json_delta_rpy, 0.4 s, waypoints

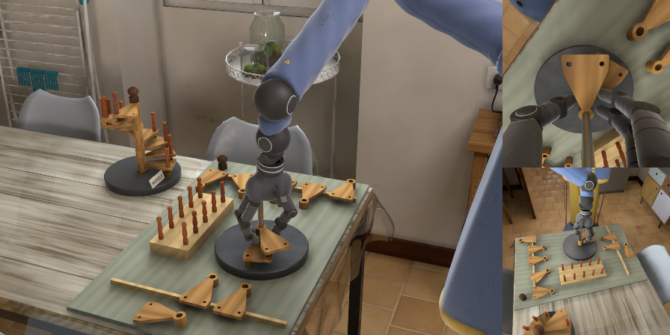R 673 -12 840, 14 -3 -99, 55 83 5, 37, tips 0 -30 177, 15 30 178, -15 29 178. Base. Camera -166 1087 1735, 55 -69 -46, -79 -61 -3

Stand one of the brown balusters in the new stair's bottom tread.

{"arm": {"position": {"x": -0.6, "y": 0.9, "z": 24.6}, "thumb": {"thumb_x": 0.0, "thumb_y": -0.5, "thumb_z": -0.1}, "index": {"index_x": 0.0, "index_y": 0.3, "index_z": -0.2}, "middle": {"middle_x": 0.0, "middle_y": 0.3, "middle_z": -0.1}}, "base": {"forward": 0.0, "left": 0.1, "turn_left": 0.0}}
